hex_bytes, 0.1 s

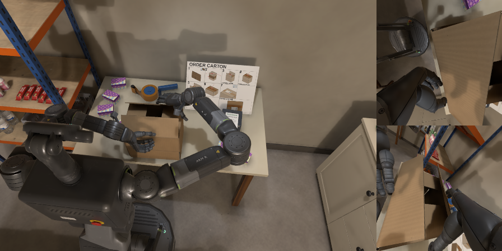R -80 967 753, -6 100 4, -83 -7 56, 96, tips 15 -37 107, 20 133 105, 4 130 109, -13 131 104, -31 125 83. L -173 1004 630, 86 36 36, 33 -93 15, 30, tips 15 -24 125, 21 -70 126, 4 -70 126, -12 -70 122, -28 -72 109. Base. Camera 2047, 0 82 57, 100 0 0

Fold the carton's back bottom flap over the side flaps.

81F7E986180080080000080080080080F7F3803800800800800800800800800800800800800800800800AFD800800800800800800800800800800800800800800800800800800
